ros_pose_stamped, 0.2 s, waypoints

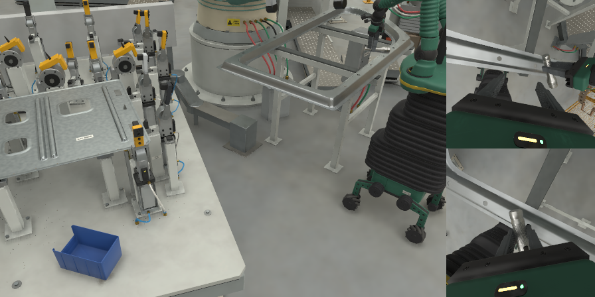R 468 -162 439, -9 26 -96, 62 -74 -26, 29. L 418 -5 547, 6 -33 -94, 1 -94 33, 80. Base. Camera -419 2345 1442, 53 -60 -59, -75 -66 0
right_pose: {position: {x: 0.4684, y: -0.1615, z: 0.4390}, orientation: {x: -0.933, y: -0.331, z: -0.001, w: 0.139}}
right_gripper: {position: 0.0293}
left_pose: {position: {x: 0.4177, y: -0.0054, z: 0.5470}, orientation: {x: 0.985, y: 0.011, z: 0.031, w: 0.169}}
left_gripper: {position: 0.0800}
base: {forward: 0.0000, left: 0.0000, turn_left: 0.000}

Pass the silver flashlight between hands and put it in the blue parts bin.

right_pose: {position: {x: 0.4698, y: -0.1379, z: 0.4531}, orientation: {x: -0.944, y: -0.269, z: -0.002, w: 0.192}}
right_gripper: {position: 0.0002}
left_pose: {position: {x: 0.4076, y: 0.0000, z: 0.5501}, orientation: {x: 0.974, y: 0.016, z: 0.039, w: 0.223}}
